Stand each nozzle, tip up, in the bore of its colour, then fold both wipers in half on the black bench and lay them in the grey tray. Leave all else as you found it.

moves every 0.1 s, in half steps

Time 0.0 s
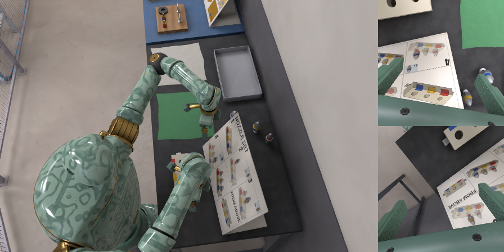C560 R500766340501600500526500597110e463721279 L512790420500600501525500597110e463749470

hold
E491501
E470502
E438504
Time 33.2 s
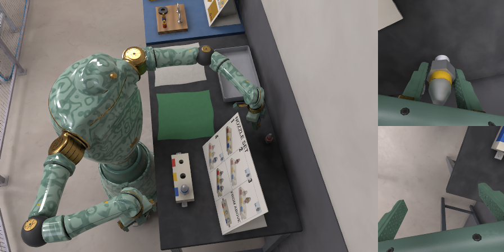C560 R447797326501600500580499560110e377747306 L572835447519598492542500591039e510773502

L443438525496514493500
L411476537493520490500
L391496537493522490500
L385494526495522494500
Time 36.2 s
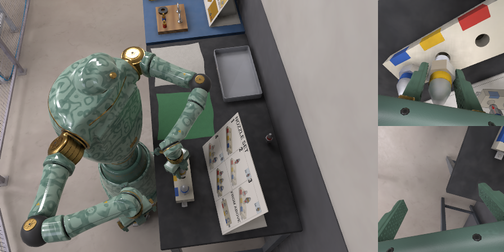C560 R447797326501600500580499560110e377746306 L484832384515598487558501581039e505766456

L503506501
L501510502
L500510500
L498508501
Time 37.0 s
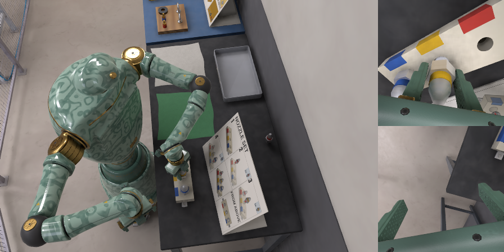C560 R447797326501600500580499560110e377746306 L485837385515598487558501581039e504770457

L498508501
L498508501
L498508501
L498508501
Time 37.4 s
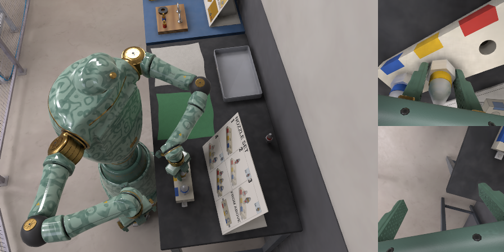C560 R447797326501600500580499560110e377746306 L485839385516598488558501581039e504771456

L498508501
L498508501
L498496501
hold
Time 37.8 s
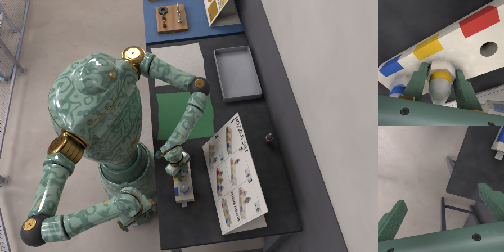C560 R447797326501600500580499560110e377746306 L484840385516598488558501581039e504772456

hold
hold
hold
L500498500
L500500500500500500515
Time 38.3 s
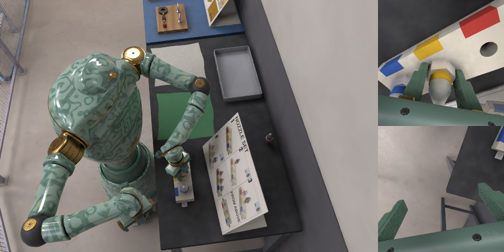C560 R447797326501600500580499560110e377746306 L484840385515598488558501581039e504772456

hold
hold
hold
L500496500
L500480500
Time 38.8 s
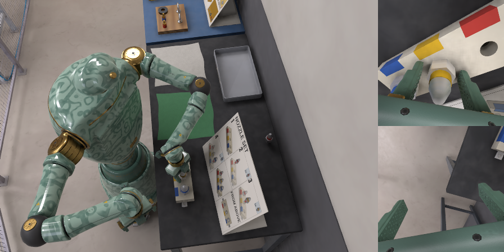C560 R447797326501600500580499560110e377746306 L485839384515598488558501581054e504772456

L499458503
L500428504499500498500
L506410508499500498505
L528428533496500493500
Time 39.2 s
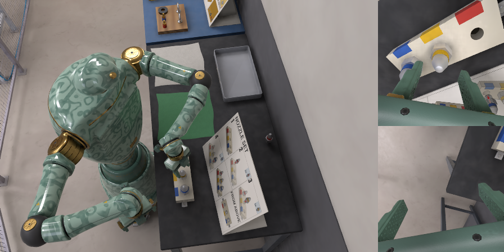C560 R447797326501600500580499560110e377746306 L486824386517598486559501581059e505762458

L551460559494500489500
L564482584492502488500
L561490597493502490500
L553494603494504489500e518510621
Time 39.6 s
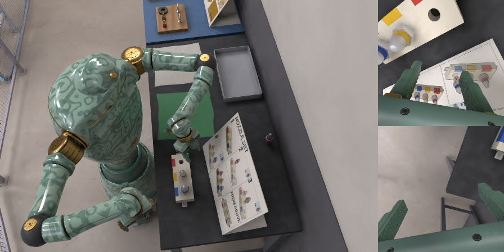C560 R447797326501600500580499560110e377746306 L498820403524595481560501580059e511759477

L547492604495504491500e507512622
L544490606496504493500e497512628
L544488606497504495500
L551490602497506495500
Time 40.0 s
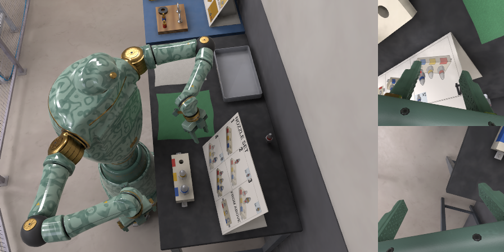C560 R447797326501600500580499560110e377746306 L507818425528593477563501578059e510761504

L561492597496506493500
L574496586494506492500
L584498576493504490500
L598500562493504490500
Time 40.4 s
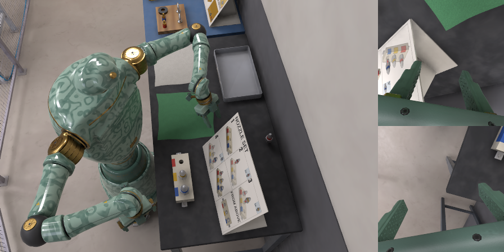C560 R447797326501600500580499560110e377746306 L523817443532590471566501575059e501765528

L604502548492506488500
L611506532489506488500
L614508520489504488500
L616506507491500487500
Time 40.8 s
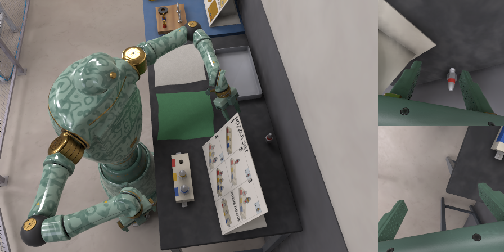C560 R447797326501600500580499560110e377746306 L547819450538585464568500573059e497768535

L615506492492496489500e523506466
L613504471492492488500
L608502453493486490500
L594502438495480494500
